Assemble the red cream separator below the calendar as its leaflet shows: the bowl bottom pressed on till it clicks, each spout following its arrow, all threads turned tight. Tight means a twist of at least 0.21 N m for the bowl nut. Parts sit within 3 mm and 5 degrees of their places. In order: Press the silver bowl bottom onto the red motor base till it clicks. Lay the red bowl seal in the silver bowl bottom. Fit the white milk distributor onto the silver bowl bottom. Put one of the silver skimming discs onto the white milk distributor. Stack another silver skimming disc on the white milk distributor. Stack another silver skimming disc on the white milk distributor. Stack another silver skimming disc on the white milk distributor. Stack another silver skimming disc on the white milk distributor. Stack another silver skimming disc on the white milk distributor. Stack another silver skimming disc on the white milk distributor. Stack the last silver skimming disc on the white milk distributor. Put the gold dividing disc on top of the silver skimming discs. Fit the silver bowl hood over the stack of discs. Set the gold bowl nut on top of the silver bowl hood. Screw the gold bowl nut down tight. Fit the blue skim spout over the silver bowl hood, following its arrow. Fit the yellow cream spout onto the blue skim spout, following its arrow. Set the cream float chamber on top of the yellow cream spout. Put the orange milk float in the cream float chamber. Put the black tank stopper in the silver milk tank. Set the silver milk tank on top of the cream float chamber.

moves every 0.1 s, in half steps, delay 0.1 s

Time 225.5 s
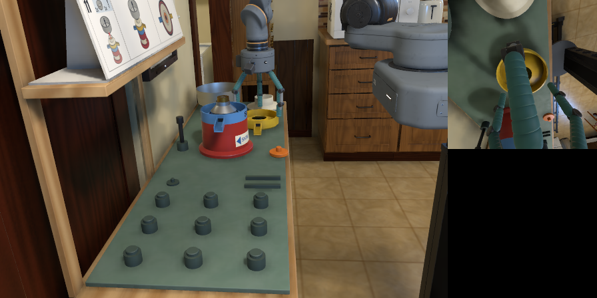C522 R522599557500600500592500539128e545473538

R500518500
R500514500
R500508500
hold
hold
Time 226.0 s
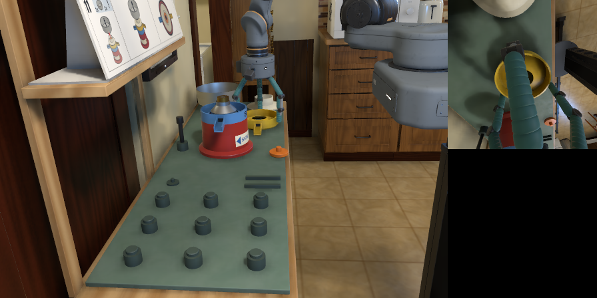C522 R522603557500600500592500539128e543476540

R500500500500500500487
hold
hold
hold
hold
hold
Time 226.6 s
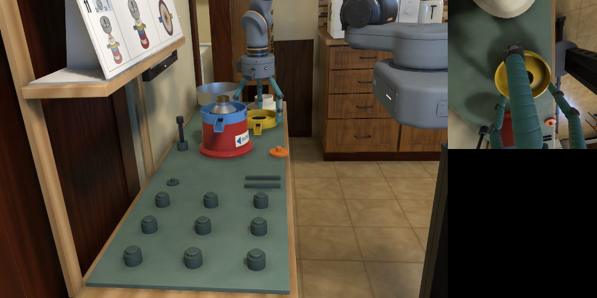C522 R522603557500600500592500539122e543476540

R500498500500500500504
R500486500500498500500
R500470498500492500500
R497450493500474500500
R494438487500454500500
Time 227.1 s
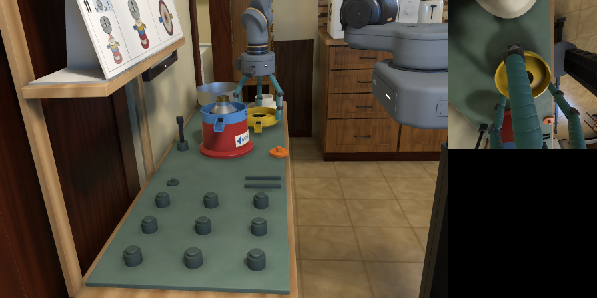C522 R522600557500600500591500541122e544474539

R488436478500438500500
R485442472500432498500
R484450468500430498500
R482456469500428498500
R482462469500428500500e516486477
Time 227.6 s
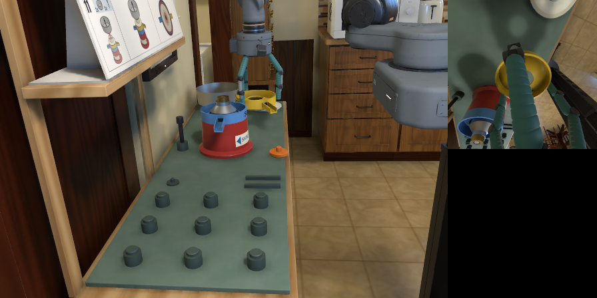C522 R519584551500600501555499583122e550465529

R482466469498430500500
R484468466498430500500
R482468467500430500500
R479472465500430498500
R479472465500428498500
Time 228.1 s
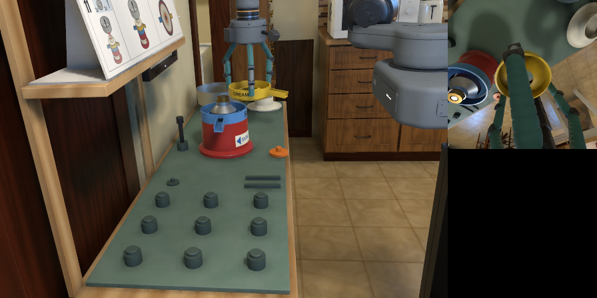C522 R514574543499600501491499600122e554461522

R481474465500428500500
R481474465500430500500
R481476465500430500500
R479478463500430498500
R479476461500430500500
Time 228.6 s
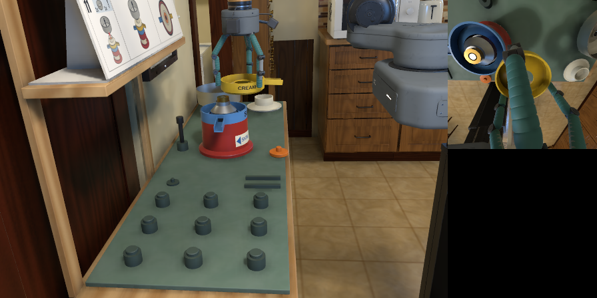C522 R509567533500600500431500572122e555459517

R478476459500430500500
R478478457500428500500
R475478456500428500500
R473480452500430500500
R470480447500432500500
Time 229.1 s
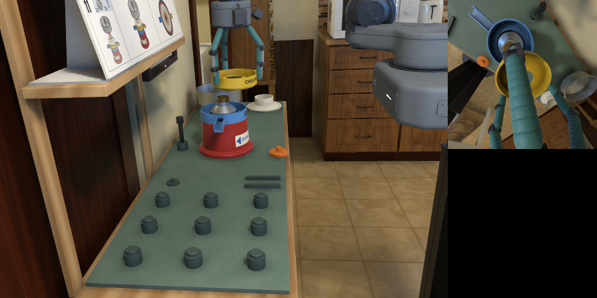C522 R503561522500600500401500513122e554458511

R469488445500438500500
R472500448500448500500
R482514467500468500500
R494522487500486500500
R500522500
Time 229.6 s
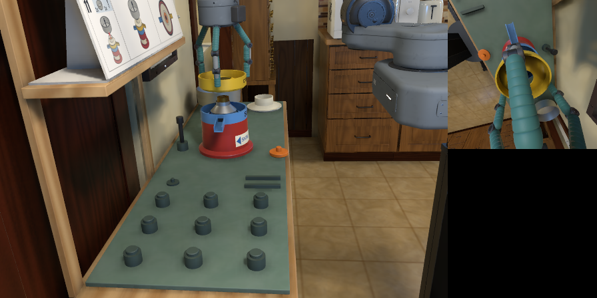C522 R496560509500600500407500463122e549459505

R502516502
hold
hold
hold
hold
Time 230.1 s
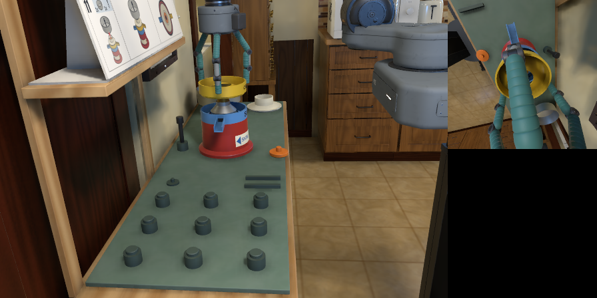C522 R496563509500600500408500462122e547460505

R498506500
R498516500
R500528500498500498500
R500534500
R500534500500500500500
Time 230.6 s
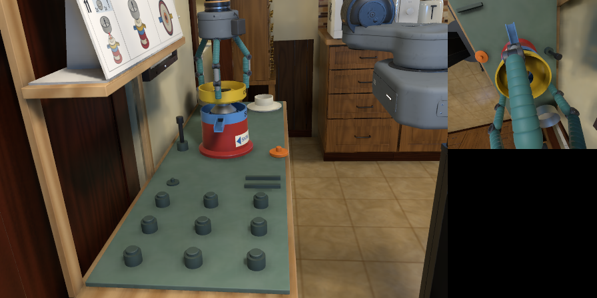C522 R496568509501600499408500462122e545461506

R500528500
R502520500
R500514500
R500510500
R500508500
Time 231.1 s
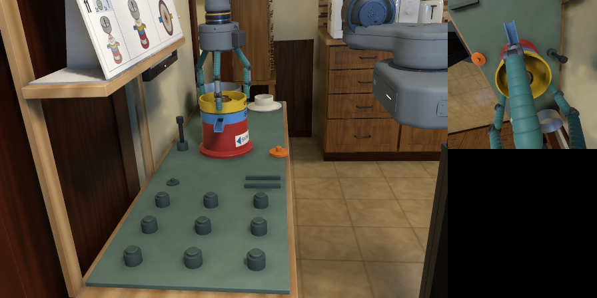C522 R496574509500600500408500462122e542463506

hold
hold
hold
R500500500500500500510
hold
hold
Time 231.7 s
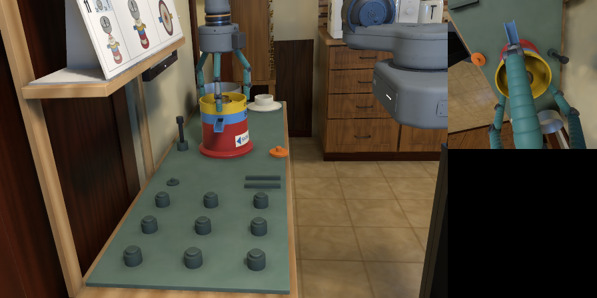C522 R496575509501600500408501462124e542464506

hold
R500496500
R500486500
R500476500
R500468500
